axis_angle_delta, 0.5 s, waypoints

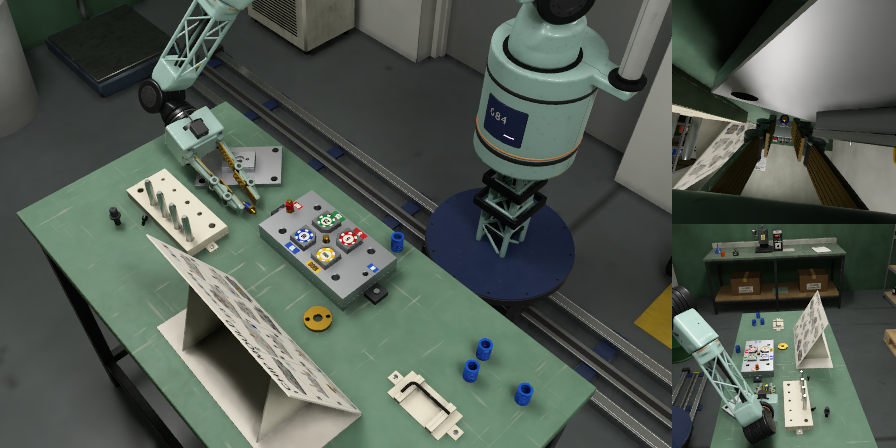R 805 -243 26, 1 93 -37, -100 1 0, 32. Base. Camera 1390 741 1198, -44 -50 -75, -74 67 -1

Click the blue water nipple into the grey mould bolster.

position: 0.0 0.0 -0.2; rotation: -0.74 -0.67 -0.08 0.5; gripper: 0.0
base: 0.0 0.0 0.0
